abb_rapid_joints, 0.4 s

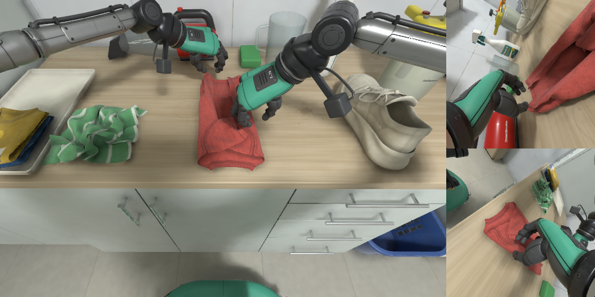R joints 91 50 -84 113 91 -61 -42, 469 -74 957, 32 -13 -94, -11 98 -17, 24, tips 14 28 124, 23 66 125, 6 66 125, -10 41 66, -21 40 59. L joints 95 28 -96 65 118 -37 -66, 678 36 948, 43 -9 -90, -13 98 -16, 22, tips 15 -28 124, 24 -66 125, 6 -66 125, -10 -40 66, -21 -39 60. Torso joints 247. Base. Head 0 46. Camera 132 0 1291, 60 0 -80, 0 -100 0
T_ROB_R: MoveAbsJ [91.4,50.1,-84.3,112.9,90.6,-61.1,-41.7], vmax, fine, tool0;
T_ROB_R: g_MoveTo 23.7;
T_ROB_R: Set_thumb [14.5,27.6,124.5];
T_ROB_R: Set_index [23.5,66.5,125.2];
T_ROB_R: Set_middle [6.2,66.2,125.1];
T_ROB_R: Set_ring [-9.8,40.7,65.7];
T_ROB_R: Set_little [-20.9,39.5,59.3];
T_ROB_L: MoveAbsJ [94.6,27.9,-95.6,65.1,117.7,-36.5,-66.2], vmax, fine, tool0;
T_ROB_L: g_MoveTo 22.2;
T_ROB_L: Set_thumb [14.7,-28.4,124.3];
T_ROB_L: Set_index [23.8,-65.5,125.2];
T_ROB_L: Set_middle [6.3,-65.7,125.0];
T_ROB_L: Set_ring [-9.9,-40.1,65.9];
T_ROB_L: Set_little [-21.4,-39.1,59.7];
Set_torso [247.3];
Set_base [0.0,0.0,0.0];
Set_head [0.1,45.9];

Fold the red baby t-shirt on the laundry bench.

T_ROB_R: MoveAbsJ [91.0,51.1,-83.4,111.1,91.3,-60.3,-34.9], vmax, fine, tool0;
T_ROB_R: g_MoveTo 26.1;
T_ROB_R: Set_thumb [15.0,27.0,124.5];
T_ROB_R: Set_index [23.5,66.6,125.2];
T_ROB_R: Set_middle [6.2,66.8,125.1];
T_ROB_R: Set_ring [-9.9,40.8,65.4];
T_ROB_R: Set_little [-20.6,39.6,59.3];
T_ROB_L: MoveAbsJ [99.2,29.3,-100.9,67.4,117.7,-36.3,-55.3], vmax, fine, tool0;
T_ROB_L: g_MoveTo 24.3;
T_ROB_L: Set_thumb [14.8,-27.7,124.3];
T_ROB_L: Set_index [23.8,-66.1,125.2];
T_ROB_L: Set_middle [6.2,-66.2,125.0];
T_ROB_L: Set_ring [-9.9,-40.1,65.8];
T_ROB_L: Set_little [-20.9,-39.1,59.2];
Set_base [-0.1,0.0,0.0];
